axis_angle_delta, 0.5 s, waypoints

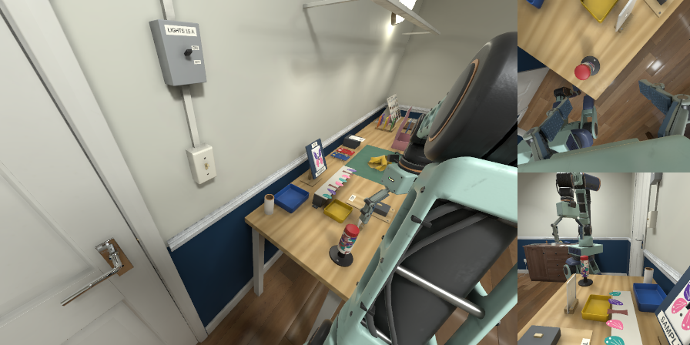R 318 -336 259, 0 0 -100, 0 -100 0, 138. Base. Camera 7 119 687, 82 -15 -56, -18 -98 0

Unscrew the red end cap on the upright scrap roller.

position: 0.0 0.0 0.0
base: 5.8 4.4 -3.4
